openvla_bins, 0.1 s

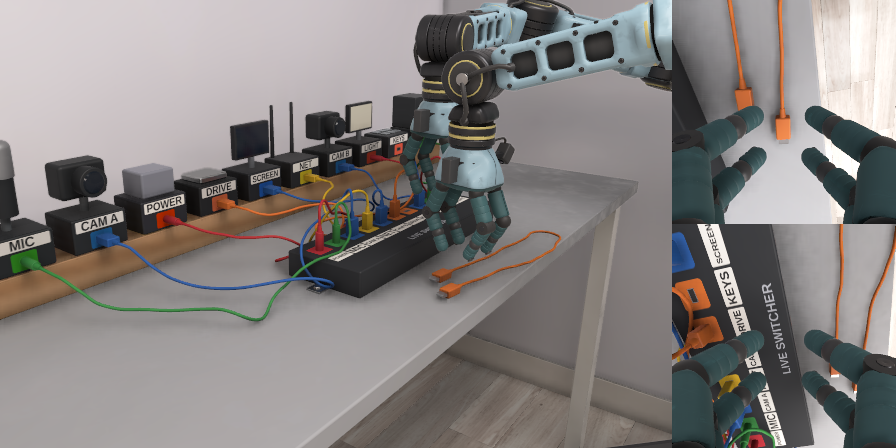R 156 -58 983, -1 95 32, 66 24 -71, 29, tips 18 -22 131, 19 23 131, -19 22 131, -19 -22 131. L 174 25 861, 0 95 32, 66 24 -71, 29, tips 19 23 131, 19 -23 131, -19 -22 131, -19 22 131. Base. Camera 369, 0 -95 -32

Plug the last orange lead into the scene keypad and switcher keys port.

128 127 128 128 128 128 65 128 128 128 128 128 128 128 128 128 128 128 128 128 138 131 128 124 128 67 128 128 128 128 128 128 128 128 128 128 128 128 128 128 128
